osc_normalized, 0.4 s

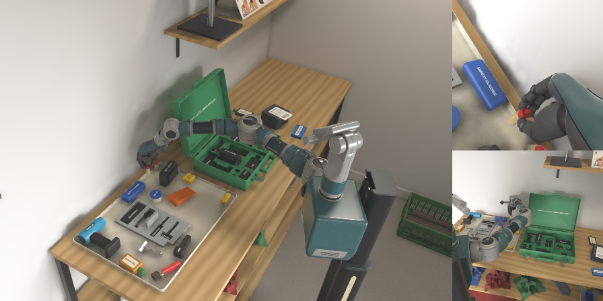R 735 -375 99, 1 1 -100, 100 5 1, 8, tips 15 35 124, 24 59 126, 6 56 124, -9 40 61, -21 40 55. Base. Camera 384 950 1284, 1 -78 -62, -100 -7 7

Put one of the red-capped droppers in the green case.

[-0.430, -0.014, 0.292, 0.003, 0.005, -0.224, 1.00, 0.009, 0.023, -0.009, -0.002, -0.014, -0.008, 0.000, 0.000, 0.000, -0.001, 0.005, -0.018, -0.004, 0.007, -0.017, 0.000, 0.000, 0.000]
